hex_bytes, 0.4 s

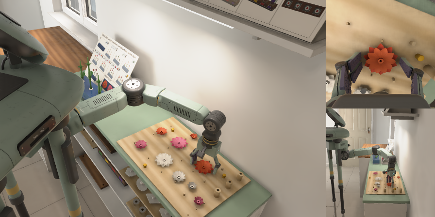R 239 852 763, 0 100 0, 82 0 -58, 92. Base. Camera 878, 4 59 81, 100 -7 0

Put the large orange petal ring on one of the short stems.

8007FF8068008008005E1800800800
